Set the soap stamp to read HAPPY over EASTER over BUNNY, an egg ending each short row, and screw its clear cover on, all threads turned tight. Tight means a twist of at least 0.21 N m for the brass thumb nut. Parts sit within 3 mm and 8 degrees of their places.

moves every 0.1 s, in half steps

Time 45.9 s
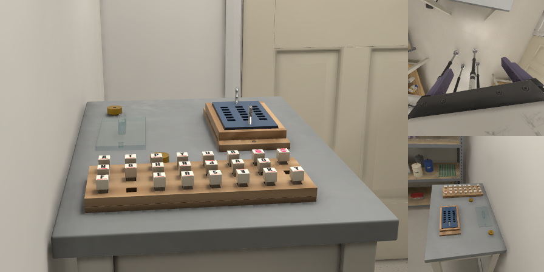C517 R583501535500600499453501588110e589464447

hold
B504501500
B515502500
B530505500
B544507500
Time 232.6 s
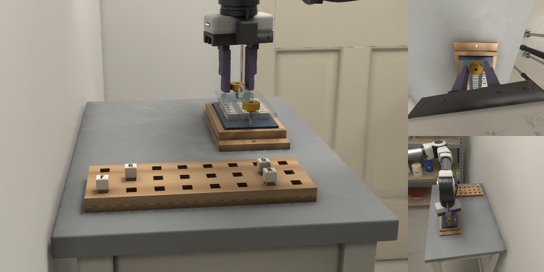C517 R511561522500600500593500536034e529502433

R500500500500454500500e500504498
R500500500500408500500
R500500500500386500500
R500500500500384500500
R500500500500384498500
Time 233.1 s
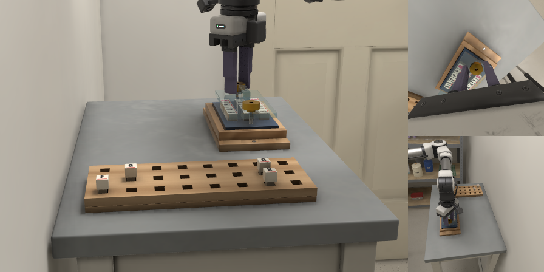C517 R511561522500600500548500588034e529501433

R500500500500382498500
R500500500500382500500
R500500500500384500500
R502500500500384500500
R500500500500384500500
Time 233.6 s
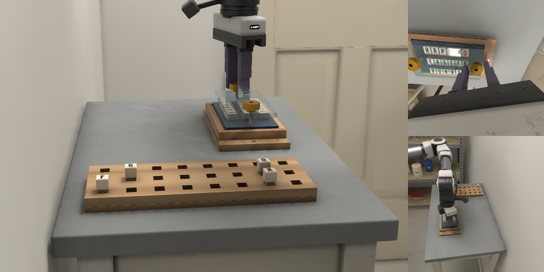C517 R511562522500600500449500586034e529498433

R500498500500382500500
R500498500502382500500
R500500500502384500500e502496496
R500502500502384498500
R500500500500384498500
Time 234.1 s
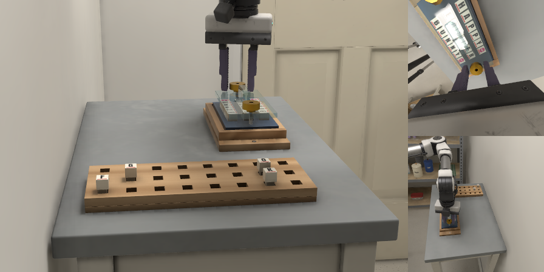C517 R511561522500600500400500501034e529496433

R500500500500382500500
R500500500500382500500
R500500500500384500500
R500498500500384500500
R500500502500384500500
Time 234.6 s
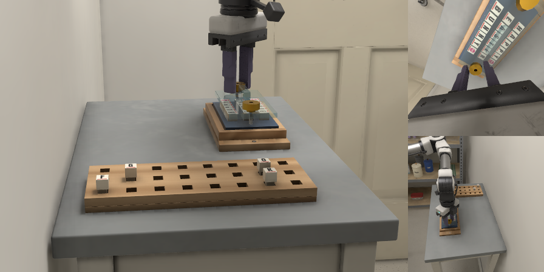C517 R511561522500600500448500415034e530491434

R500500502502384500500
R500500500500382500500
R500500498500382500500
R500500500500384498500
R500500500502384498500
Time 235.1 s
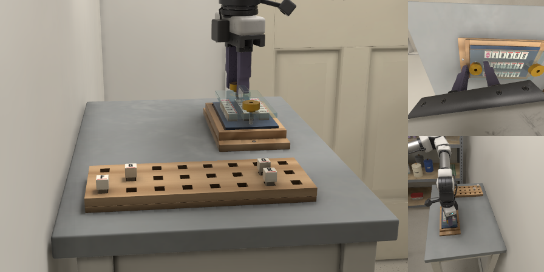C517 R511561522500600500546500411034e530486435

R500498502502384500466e502486504
R500500500500382500500
R500500500500390500500
R500500500500428500500
R500500500500480500500
